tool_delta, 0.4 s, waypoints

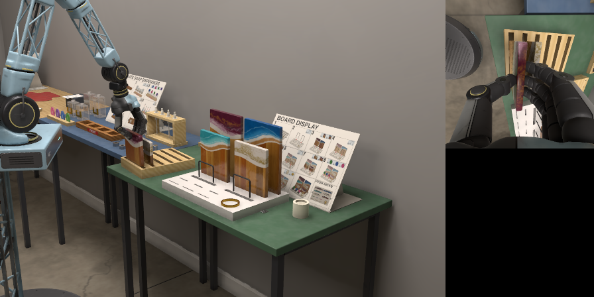R -384 639 2331, 18 97 17, 81 -25 53, 10, tips 0 -18 175, 30 15 178, 0 15 178, -30 15 178. Base. Camera 812, 0 29 96, 100 0 0

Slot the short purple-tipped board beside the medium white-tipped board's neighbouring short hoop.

R464508473501500499490t500520491i500489496m500490496r500490496 B500500500
